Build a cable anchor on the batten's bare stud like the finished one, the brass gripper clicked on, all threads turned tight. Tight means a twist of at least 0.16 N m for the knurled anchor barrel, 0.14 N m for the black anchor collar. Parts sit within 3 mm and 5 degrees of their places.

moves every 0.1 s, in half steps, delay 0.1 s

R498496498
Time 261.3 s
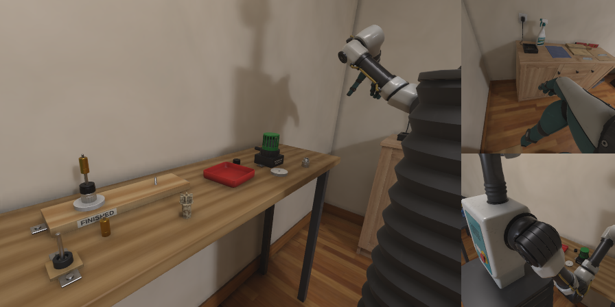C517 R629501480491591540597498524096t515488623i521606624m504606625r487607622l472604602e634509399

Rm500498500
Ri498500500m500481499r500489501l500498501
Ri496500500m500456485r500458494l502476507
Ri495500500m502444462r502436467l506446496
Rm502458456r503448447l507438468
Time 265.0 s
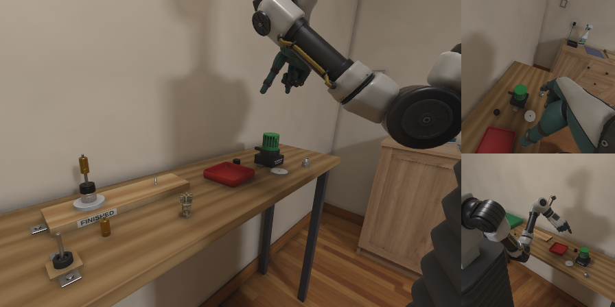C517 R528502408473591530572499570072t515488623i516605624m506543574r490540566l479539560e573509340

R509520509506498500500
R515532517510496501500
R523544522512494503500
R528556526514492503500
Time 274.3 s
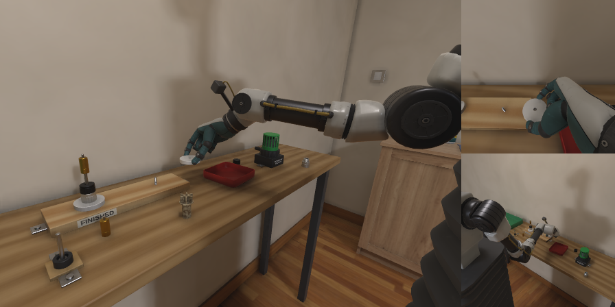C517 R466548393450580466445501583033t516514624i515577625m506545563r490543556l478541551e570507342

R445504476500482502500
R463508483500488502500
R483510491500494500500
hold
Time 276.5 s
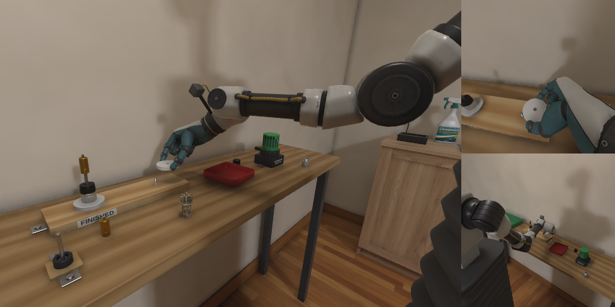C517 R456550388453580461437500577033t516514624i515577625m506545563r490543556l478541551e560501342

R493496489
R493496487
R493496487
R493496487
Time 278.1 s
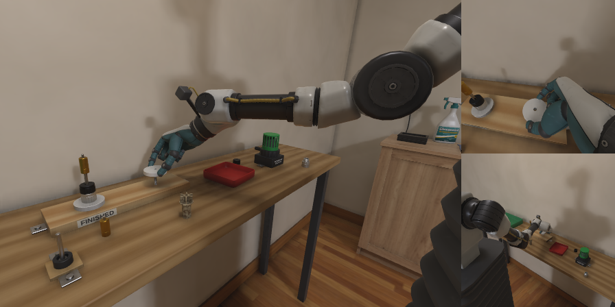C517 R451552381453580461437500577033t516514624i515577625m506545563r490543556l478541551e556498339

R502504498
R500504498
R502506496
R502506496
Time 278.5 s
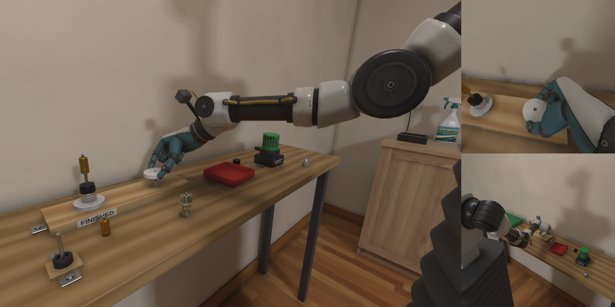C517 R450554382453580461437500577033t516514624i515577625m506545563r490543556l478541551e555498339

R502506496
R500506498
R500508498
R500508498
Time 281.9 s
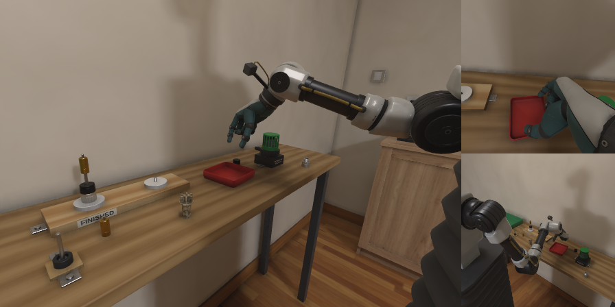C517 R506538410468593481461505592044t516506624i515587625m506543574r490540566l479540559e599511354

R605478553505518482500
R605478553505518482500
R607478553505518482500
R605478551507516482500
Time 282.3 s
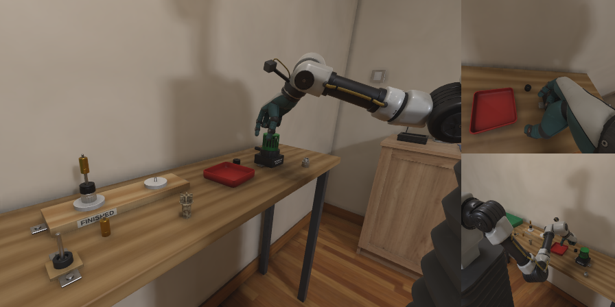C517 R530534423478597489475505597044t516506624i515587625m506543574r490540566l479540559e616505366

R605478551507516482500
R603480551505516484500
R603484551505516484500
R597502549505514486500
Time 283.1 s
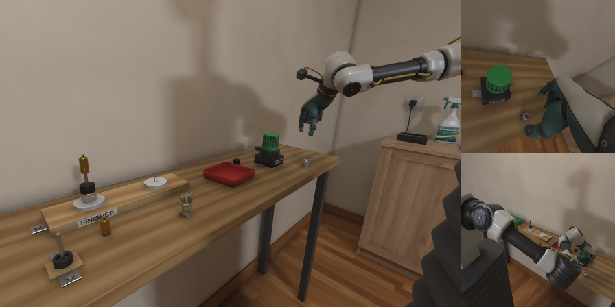C517 R566538441495600498494501600044t516506624i515587625m506543574r490540566l479540559e643478381

R510572503503508492500
R502556498502504494500
R500540498502502496500
R498522498
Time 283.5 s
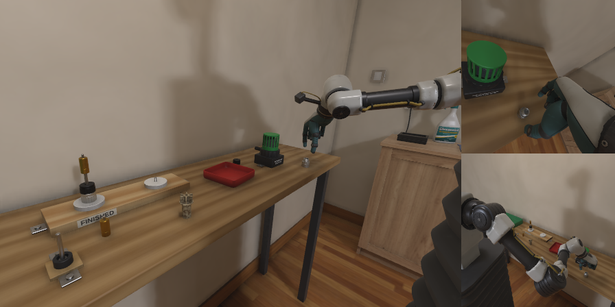C517 R569551442499600499499501600044t516506624i515587625m506543574r490540566l479540559e637493372

hold
hold
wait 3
R498496500
hold
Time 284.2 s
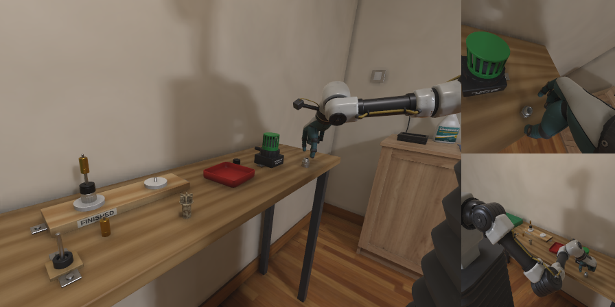C517 R568553442500600500499500600044t516506624i515587625m506543574r490540566l479540559e636495371

hold
hold
R498510498t499510500i500489500
R496522498t499503500i500496500
R496532498t500510500i501490500m500500498r500501498l500500499
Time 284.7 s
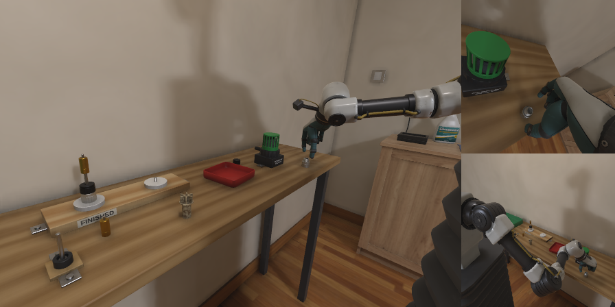C517 R568556442500600500499500600036t515511625i515581625m506543574r490540566l479540559e634496370

R496530500t500503500i500496500m500500501r500500501l500499501
R498528498m500500501r500500501
R500524498t500502500r500500501
R498516498t501506499i501492499m500500499r500500499l500500499
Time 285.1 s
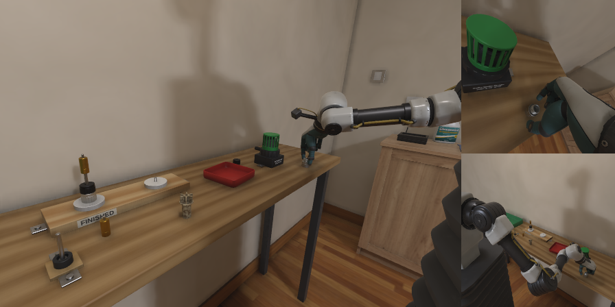C517 R568562442500600500499500600030t515515625i515577625m506543574r490540566l478539560e631500367

R498512498t500502500i500499500m500501500r500500499l501500500
Ri500501500r501500500
R500500500m500500501r500500501
hold
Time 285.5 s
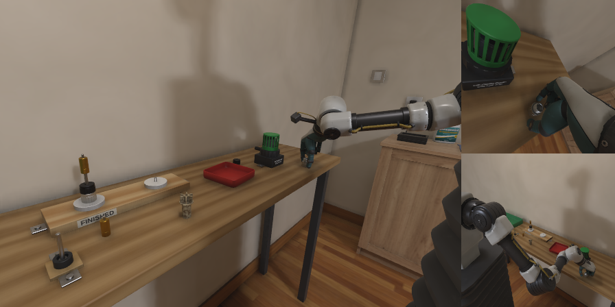C517 R568564442500600500499500600028t515517625i515576625m506544575r490540566l479539560e630501366

Ri500501500
hold
Rt500506500i500495500
Ri500495500
Ri500495500
Rt500505500i500495500
Rt500505500i500495500
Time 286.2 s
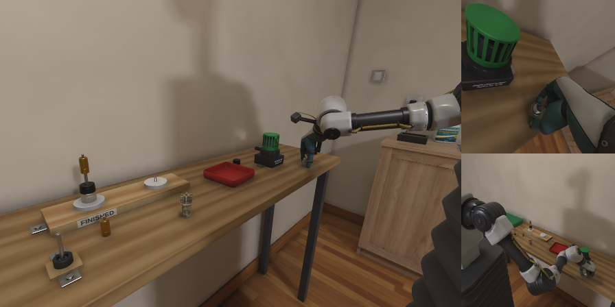C517 R568564442500600500499500600020t515522625i515572625m506543575r490540566l479539560e630501366

Ri500495500
Rt500505500i500495500
Rt500500499i500495500
Rt500499500i500495500
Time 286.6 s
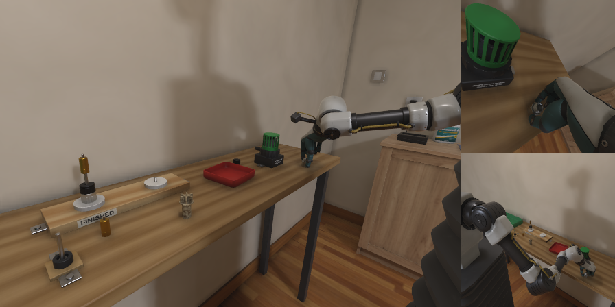C517 R568564442500600500499500600013t515526625i515566626m506543575r490540566l479539560e630501366

Rt500505499i500496499m500500499r500500499
Rt501512498i501493498m500500497r500500497l500501498
Rt502518495i502489496l500500497
Ri502487496m500500497r500500497l501500497
R498498498t501515496i502485496m500500497r500500497l501500497
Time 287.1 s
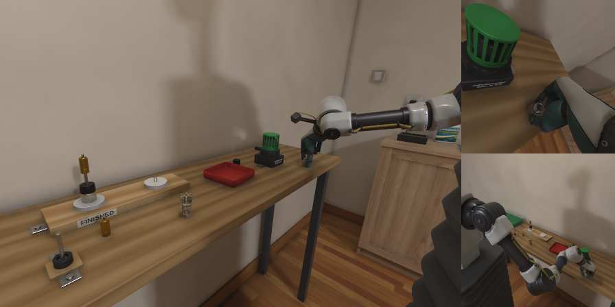C517 R568564442500600500499500600010t515529624i516565625m506543572r490540564l479539558e630501366

Ri502485495m500500497r500500497
R500498498m500500497r500500497l500500498
Rm500500497r500500497l500500498
R500498498
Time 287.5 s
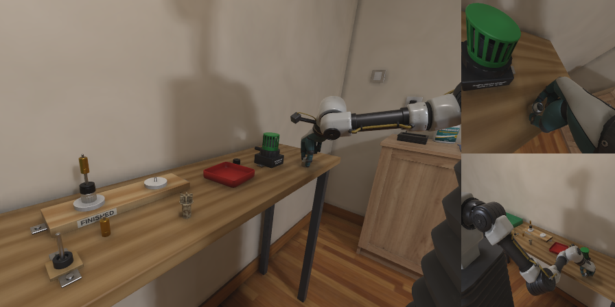C517 R568564442500600500499500600010t515528624i516564625m506544568r490540560l479539555e630501366

Rm500500497r500501497l500501498
R498496498
R498488498m500500497l500501498
R498476498
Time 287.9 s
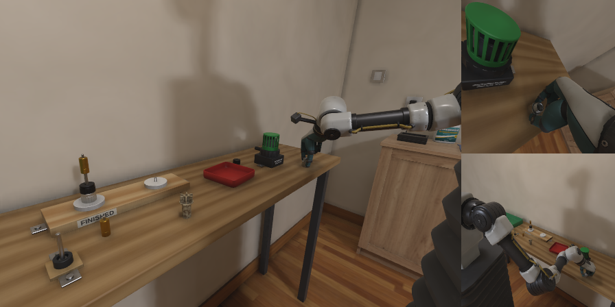C517 R568564442500600500499500600011t515528624i516564625m506544565r490541557l479540552e630501366

R498458500500498500500m500501498r500501499l500501499
R498444500500496500500
R492428499500490500500
R486414499500486500500r499502499l500501500
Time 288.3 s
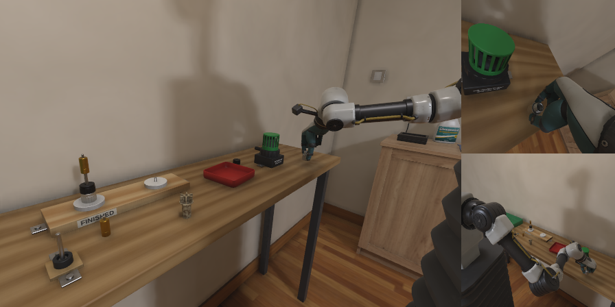C517 R567552442500600500495500600011t515528624i516564625m506545563r490541556l478541551e635495371

R472400498500482500500
R458398497500480498500
R434408498500476498500
R412424498500474500500
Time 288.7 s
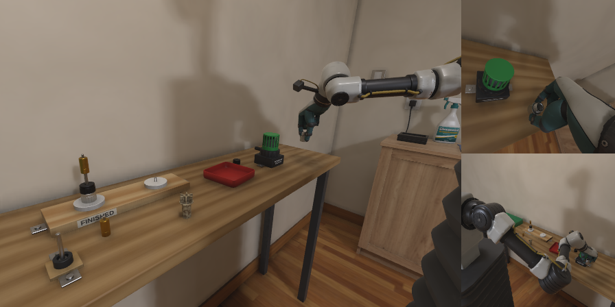C517 R560536442500600501482500598011t515528624i516564625m506545563r490543556l478542551e636485380

R396450497498474500500
R386468498500472500500
R380482496500472500500
R382486496502472500500
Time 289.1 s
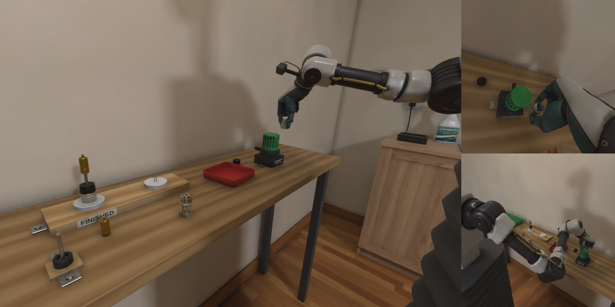C517 R539529442500600500465500594011t515528624i516564625m506545563r490543556l478542551e614497375

R382492496500472500500
R386502496500472500500
R396526497502474502500
R412552496502476502500
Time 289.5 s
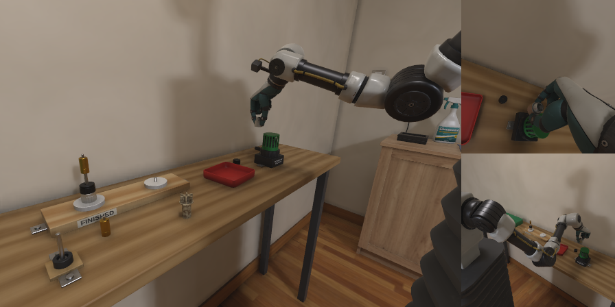C517 R516530442500600499448501585011t515528624i516564625m506545563r490543556l478542551e588499370

R444572496502482500500
R470574498502486500500
R490566499502490500500
R500548498502492502500
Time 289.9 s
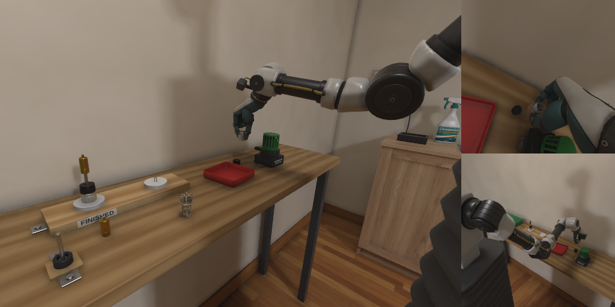C517 R507545442501600500439501579011t515528624i516564625m506545563r490543556l478542551e580499366

R504526498
hold
hold
hold
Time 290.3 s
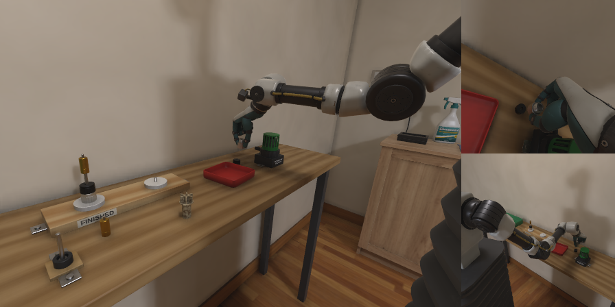C517 R508548442500600500437500578011t515528624i516564625m506545563r490543556l478542551e580500366

hold
hold
R502494496
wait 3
Rt502515496i501486496 B500501501
B500504509
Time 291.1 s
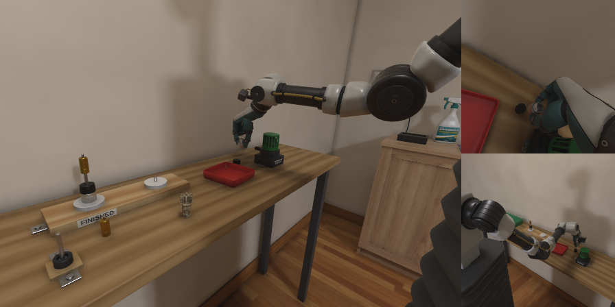C517 R508548442500600500437500578011t515528624i516564625m506545563r490543556l478542551e580500366

B500511525
B500519542
B499525555
B499529564
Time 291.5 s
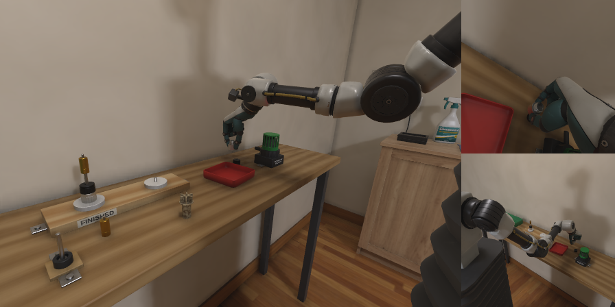C517 R492548429500600500431500572011t515529624i515565625m506545563r490543556l478542551e568500357

B499530567
B499529564
B499525556
R506496504 B499519545
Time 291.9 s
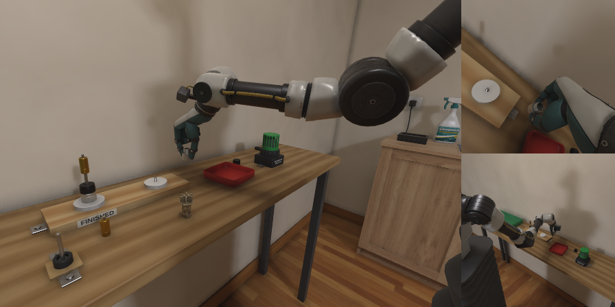C517 R460548394500600500418500558011t516529624i515565625m506545563r490543556l478542551e549500340

B500512529
hold
hold
hold
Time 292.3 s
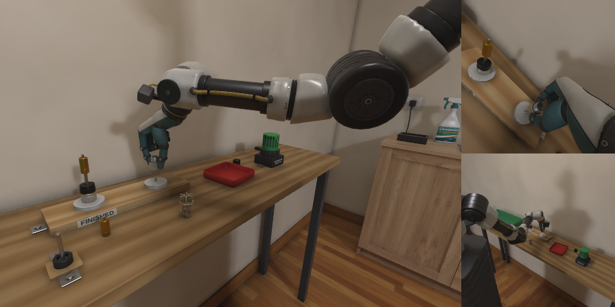C517 R450548381500600500414500552011t516529624i515565625m506545563r490543556l478542551e545499335

hold
R501494492500500500500
R501494492
hold
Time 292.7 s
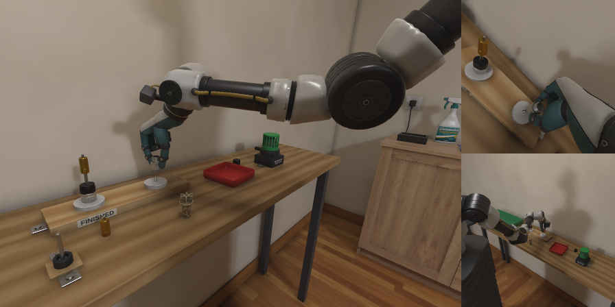C517 R450548382500600500414500552011t516529624i515565625m506545563r490543556l478542551e545500335

hold
hold
hold
hold
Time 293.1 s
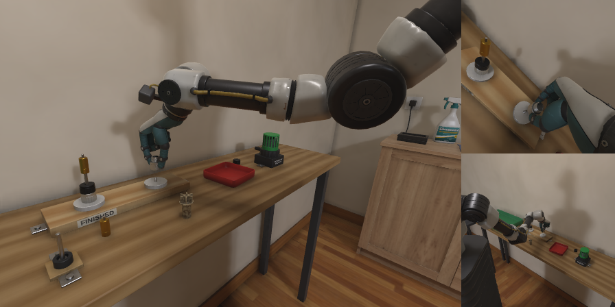C517 R450548382500600500414500552011t516529624i515565625m506545563r490543556l478542551e544500335

hold
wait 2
R502496496
R500498494t500515496
R499502490
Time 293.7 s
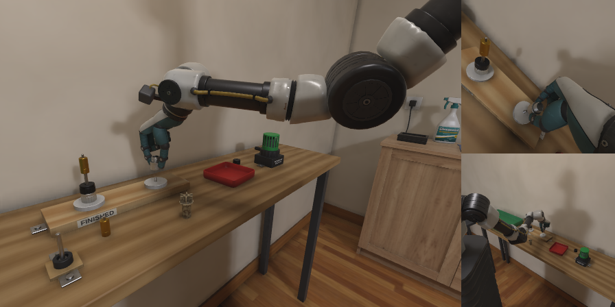C517 R450548381500600500414500552011t515529624i515565625m506545563r490543556l478542551e544500335

R499504490
R500506494
R502506496
R502506498
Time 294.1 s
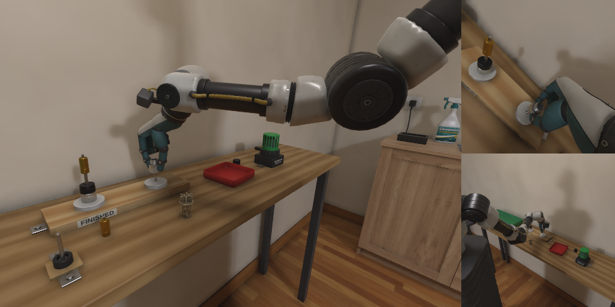C517 R450550380500600500414500552011t514529624i515565625m506545563r490543556l478542551e544500334

R502506498
R500506498
R502506498
R502506498
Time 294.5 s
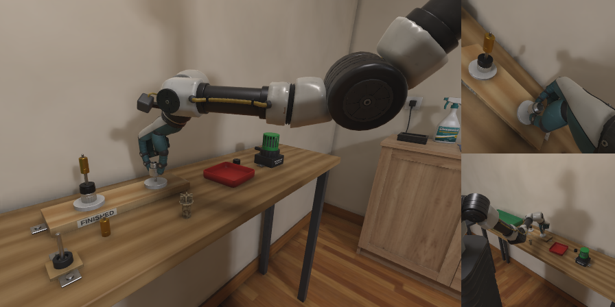C517 R450553380500600500414500552011t514529624i515565625m506545563r490543556l478542551e543500334

R502506498
R502504498
R502502498
R502500498
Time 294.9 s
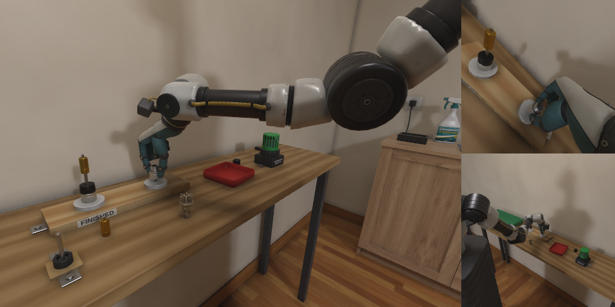C517 R450554381500600500414500552011t514529624i515565625m506545563r490543556l478542551e543500333

R502500498
R502502498
R502502496
hold
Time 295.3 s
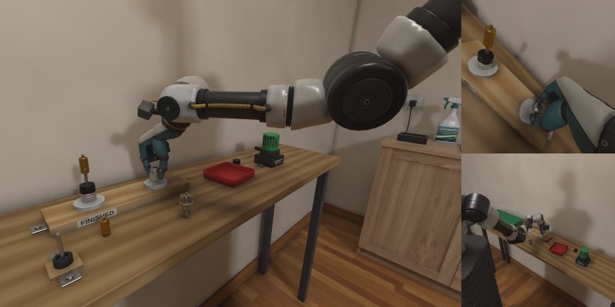C517 R450556381500600500414500552011t514529624i515565625m506545563r490543556l478542551e543500333

hold
R502496498i502486496
Rt500502499i500498499m500500502r500500501l500500501
Rt500495500i500505500m500500503r500499502l500499502
Rt496496500i503504500r500499503
Rt490499500i509501500m500500502l501499502
Rt486504500i514496500m500500502r500500502l501500502
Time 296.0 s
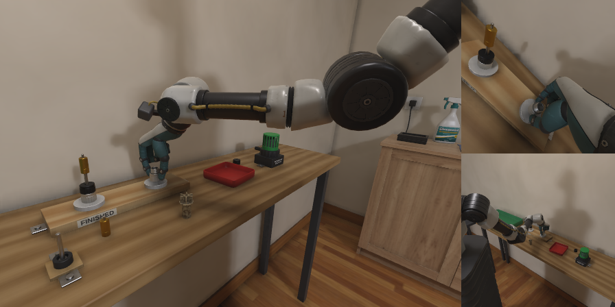C517 R450556380500600500414500552016t512525624i517569625m506545566r490542558l478541553e543500333

Rt486508500i513493500
Rt494509500i507492500m500500502r500500501
Rt503512499i498489498r500500501l500500501
Rt511514498i493486496
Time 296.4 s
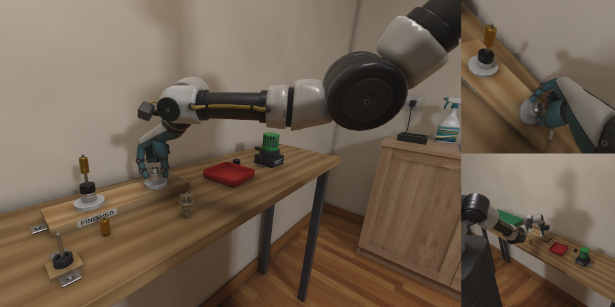C517 R450556381500600500414500552005t498533624i531561625m506544568r490542560l478541555e543500333

Rt512514498i493486495m500500501
Rt513508500i494489497r500500501
Rt513508499i494490496
Rt514509498l501500501
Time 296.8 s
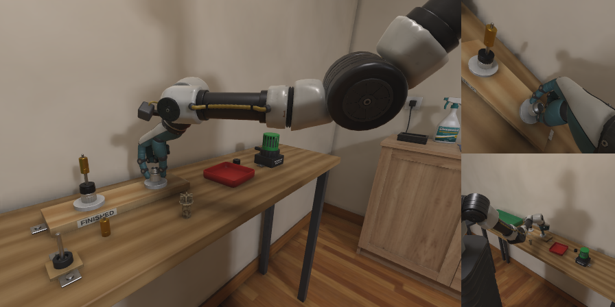C517 R450556381500600500414500552002t502535625i528559626m506544569r490542561l478541555e543500333

Rt513511497i494489495
Rt513512496i494488495m500500501
Rt513513496i494487495
Rt512514495i495486495
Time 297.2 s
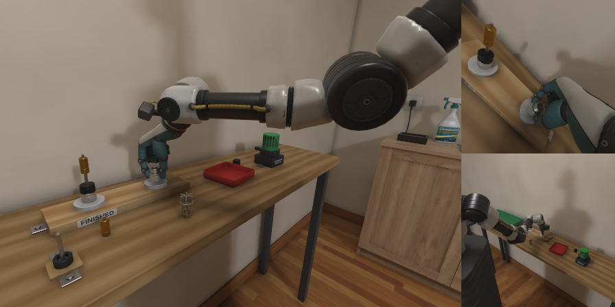C517 R450556381500600500414500552008t507531625i522563626m506544569r490542562l479541556e543500333

Ri496486495
Rt509516495
Rt502498500i498503500
Rt500495500i499505500
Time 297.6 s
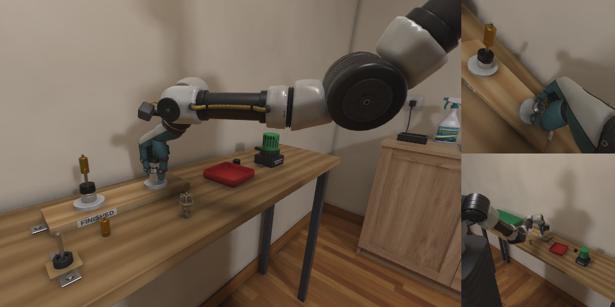C517 R450556381500600500414500552011t514529625i515564625m507544570r490542562l479541556e543500333

Rt498496500i502505500
Rt493498500i507502500
Rt487503500i512497500
Rt485507500i513493500
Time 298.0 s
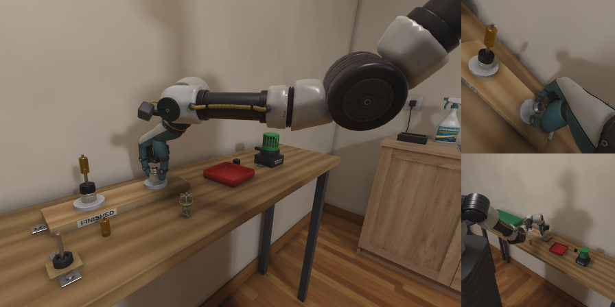C517 R450556380500600500414500552017t510525625i520569626m506544570r490542562l479541556e543500333

Rt490509499i509492499
Rt500511499i502490499
Rt508514498i495487497
Rt512514498i492485496
